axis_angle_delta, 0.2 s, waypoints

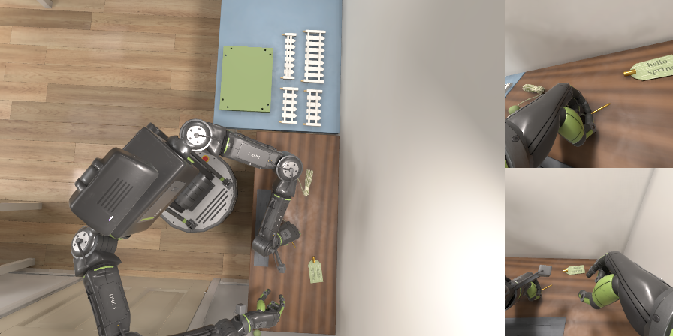R 587 -11 168, -10 58 -81, 93 35 14, 18, tips 15 24 125, 15 70 126, 6 43 74, -10 41 66, -21 39 59. L 527 176 -3, 19 -6 -98, -34 -94 -1, 0, tips 18 -38 106, 19 -52 108, 7 -45 63, -10 -43 56, -22 -42 51. Base. Camera 305 185 1263, -7 8 -99, 75 66 0

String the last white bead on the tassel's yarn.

right position: 0.9 -1.0 -4.3; rotation: -0.80 -0.57 0.22 15.9; gripper: 2.9; thumb: 0.0 -0.7 0.0; index: 0.0 0.8 0.0; middle: 0.0 0.0 0.0; little: 0.0 0.1 -0.1
left position: 0.1 0.0 2.8; rotation: 0.10 0.24 -0.96 0.7; thumb: 0.1 -0.4 -0.2; index: 0.1 0.5 -0.2; middle: 0.0 0.0 0.0; ring: 0.0 0.0 0.0; little: 0.1 0.0 0.1
base: -0.1 0.0 0.0
